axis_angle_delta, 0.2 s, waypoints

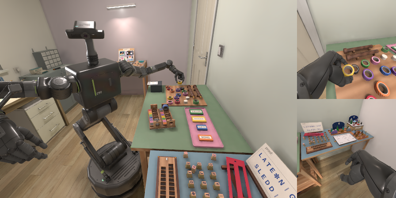R 378 -412 225, 12 45 -88, 97 -26 0, 21, tips 15 21 125, 15 71 125, 6 43 75, -10 40 66, -21 39 60. L 257 723 71, 35 -52 -78, -83 -56 0, 24, tips 15 -19 124, 15 -72 125, 6 -44 65, -9 -40 58, -21 -40 53. Base. Camera 847 -412 547, -59 66 -46, 76 64 -6

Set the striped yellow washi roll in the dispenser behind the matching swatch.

right position: 0.0 -0.1 0.0; gripper: 2.1; thumb: 0.0 0.0 0.0; index: 0.0 0.0 0.0; middle: 0.0 0.0 0.0; ring: 0.0 0.0 0.0; little: 0.0 0.0 0.0
left position: 1.7 -4.5 1.8; rotation: 0.76 0.64 0.08 6.5; gripper: 0.9; thumb: 0.1 -1.6 -0.3; index: 0.2 1.6 -0.3; middle: 0.0 0.0 -0.2; ring: -0.1 -0.1 -0.1; little: 0.0 -0.1 -0.1
base: 0.0 0.0 0.0
